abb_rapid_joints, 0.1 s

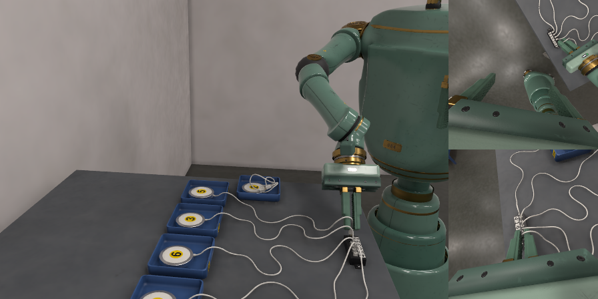R joints 85 -12 -103 54 -123 44 -161, 570 204 53, 40 50 -77, 76 -65 -2, 7. L joints 106 63 -79 103 149 -136 93, 456 343 268, 0 0 -100, 0 -100 0, 110. Torso joints 330. Camera 1167 640 465, -52 -78 -35, -84 55 1
T_ROB_R: MoveAbsJ [85.2,-12.4,-103.1,54.1,-123.3,43.6,-161.4], vmax, fine, tool0;
T_ROB_R: g_MoveTo 6.8;
T_ROB_L: MoveAbsJ [105.5,62.5,-79.1,103.0,149.3,-136.1,93.3], vmax, fine, tool0;
T_ROB_L: g_MoveTo 110.0;
Set_torso [329.9];

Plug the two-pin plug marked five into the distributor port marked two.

T_ROB_R: MoveAbsJ [85.2,-11.5,-103.5,55.8,-124.3,43.5,-159.9], vmax, fine, tool0;
T_ROB_R: g_MoveTo 0.1;
